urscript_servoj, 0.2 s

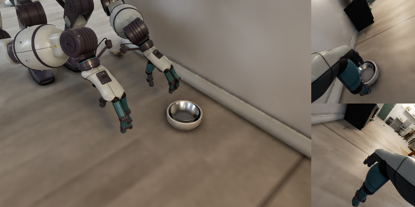R joints 57 12 -21 105 0 -75 24, 789 -106 258, 0 0 -100, 100 0 0, 119, tips 21 -14 152, 30 130 154, 6 130 155. L joints 41 16 -19 110 -16 -67 45, 699 192 181, 9 4 -100, -95 -31 -10, 80, tips 21 -8 153, 30 -108 154, 6 -109 154. Torso joints 25. Camera 1333 -416 827, -56 51 -65, 66 75 2
servoj([1.0016, 0.2136, -0.3744, 1.8353, 0.0083, -1.3164, 0.4252]) # right
rq_move(0) # right
set_thumb([0.021, -0.014, 0.152]) # right
set_index([0.030, 0.130, 0.154]) # right
set_middle([0.006, 0.130, 0.155]) # right
servoj([0.7207, 0.2751, -0.3239, 1.9185, -0.2842, -1.1646, 0.7771]) # left
rq_move(83) # left
set_thumb([0.021, -0.008, 0.153]) # left
set_index([0.030, -0.108, 0.154]) # left
set_middle([0.006, -0.109, 0.154]) # left
set_torso([0.025])

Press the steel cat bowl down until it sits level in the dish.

halt
